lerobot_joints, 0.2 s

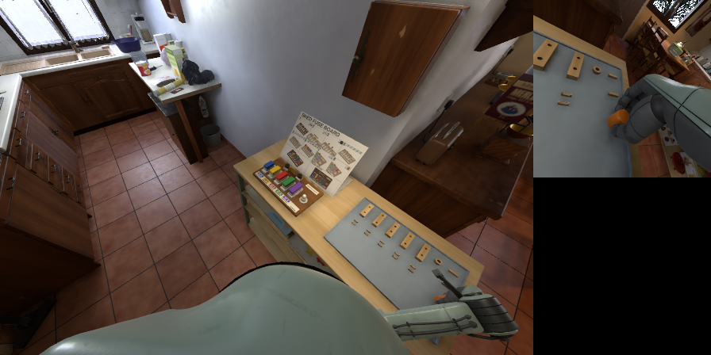R joints 65 20 95 4 -78 -7, 374 -548 862, 0 0 -100, 53 -85 0, 25, tips 20 31 149, 31 75 150, 8 76 150, -14 50 71. Torso joints 637. Base. Camera 103 24 1614, 62 21 -76, 32 -95 0
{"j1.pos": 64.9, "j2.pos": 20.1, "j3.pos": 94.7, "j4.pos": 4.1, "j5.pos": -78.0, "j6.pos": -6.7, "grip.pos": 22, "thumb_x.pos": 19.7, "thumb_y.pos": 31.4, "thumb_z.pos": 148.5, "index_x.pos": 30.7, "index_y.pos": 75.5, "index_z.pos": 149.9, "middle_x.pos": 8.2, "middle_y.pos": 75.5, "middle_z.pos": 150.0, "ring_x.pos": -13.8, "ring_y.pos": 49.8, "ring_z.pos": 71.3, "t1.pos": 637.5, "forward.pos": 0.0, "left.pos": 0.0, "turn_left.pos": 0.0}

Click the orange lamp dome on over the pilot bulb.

{"j1.pos": 64.9, "j2.pos": 20.4, "j3.pos": 95.3, "j4.pos": 4.2, "j5.pos": -78.9, "j6.pos": -6.7, "grip.pos": 9, "thumb_x.pos": 21.6, "thumb_y.pos": 50.7, "thumb_z.pos": 143.7, "index_x.pos": 30.0, "index_y.pos": 67.5, "index_z.pos": 147.2, "middle_x.pos": 7.4, "middle_y.pos": 66.2, "middle_z.pos": 147.0, "ring_x.pos": -13.8, "ring_y.pos": 50.6, "ring_z.pos": 69.1, "t1.pos": 637.5, "forward.pos": 0.0, "left.pos": 0.0, "turn_left.pos": 0.0}
